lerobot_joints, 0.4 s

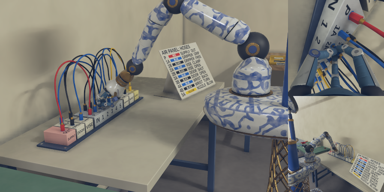R joints 4 53 -3 98 -6 -16 9, 711 -73 82, 69 -8 -72, 71 -9 70, 2, tips 0 -5 141, 11 2 144, -11 2 144. Torso joints 596. Base. Camera 110 1279 530, 27 -92 -27, -96 -27 -3
{"j1.pos": 3.9, "j2.pos": 53.4, "j3.pos": -3.4, "j4.pos": 97.9, "j5.pos": -6.3, "j6.pos": -15.7, "j7.pos": 8.9, "grip.pos": 1, "thumb_x.pos": 0.0, "thumb_y.pos": -4.5, "thumb_z.pos": 140.6, "index_x.pos": 11.1, "index_y.pos": 2.0, "index_z.pos": 144.1, "middle_x.pos": -11.1, "middle_y.pos": 2.0, "middle_z.pos": 144.1, "t1.pos": 595.7, "forward.pos": 0.0, "left.pos": 0.0, "turn_left.pos": 0.0}

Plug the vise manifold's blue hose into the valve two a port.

{"j1.pos": 3.9, "j2.pos": 52.2, "j3.pos": -3.3, "j4.pos": 98.3, "j5.pos": -6.4, "j6.pos": -14.7, "j7.pos": 8.9, "grip.pos": 5, "thumb_x.pos": 0.0, "thumb_y.pos": 5.2, "thumb_z.pos": 134.6, "index_x.pos": -13.0, "index_y.pos": -7.1, "index_z.pos": 126.7, "middle_x.pos": 13.0, "middle_y.pos": -6.9, "middle_z.pos": 126.6, "t1.pos": 595.6, "forward.pos": 0.0, "left.pos": 0.0, "turn_left.pos": 0.0}
